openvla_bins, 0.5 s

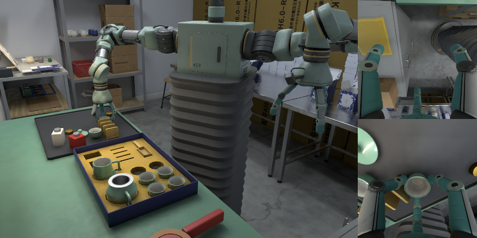R -362 -1 1353, 0 93 38, 59 -30 75, 47, tips 0 -32 146, 27 16 146, -27 16 146. L 342 -9 755, 0 93 38, -88 -18 43, 142, tips 0 82 147, 71 -41 147, -71 -41 147. Base. Camera 1456, 0 -93 -38

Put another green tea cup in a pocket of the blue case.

139 94 73 128 130 129 58 128 128 128 128 128 128 128 128 128 128 128 128 128 128 128 255 128 128 128 128 128 128 128 128 128 128 128 128
